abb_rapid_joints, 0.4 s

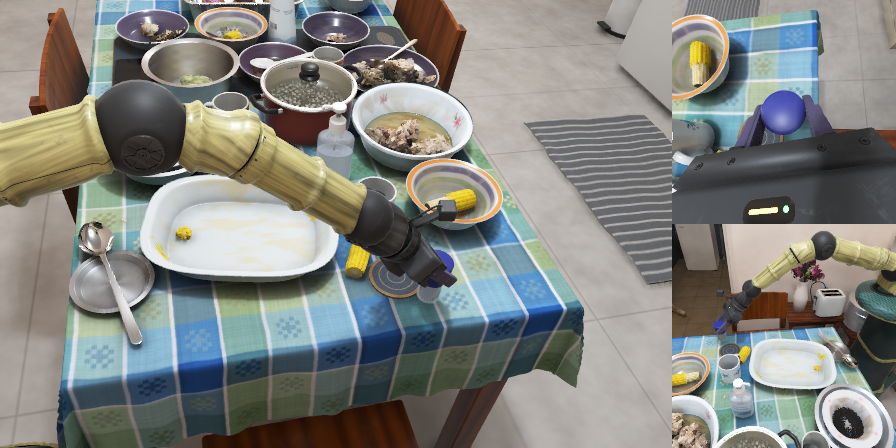R joints -3 71 -4 59 51 11 125, 855 47 843, 68 13 -72, 20 -98 2, 51. Torso joints 670. Camera 488 -512 1549, 22 68 -70, 97 -23 8
MoveAbsJ [-3.3,70.7,-3.8,58.6,50.7,10.9,124.7], vmax, fine, tool0;
g_MoveTo 50.6;
Set_torso [669.5];

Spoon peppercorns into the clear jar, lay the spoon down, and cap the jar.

MoveAbsJ [-6.6,82.1,-17.5,36.8,49.1,22.9,139.1], vmax, fine, tool0;
g_MoveTo 40.6;
